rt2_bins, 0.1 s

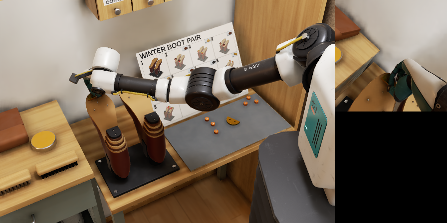R 594 -537 974, 1 0 -100, 53 -85 1, 0, tips 17 41 106, 20 50 107, 6 44 69, -10 40 61, -21 40 55. Base. Camera 368 581 1912, -1 -73 -68, -100 6 -4

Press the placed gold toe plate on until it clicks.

0 128 128 131 128 128 128 255 128 129 127 128 127 126 128 128 127 128 128 128 128 128 127 128 128 128
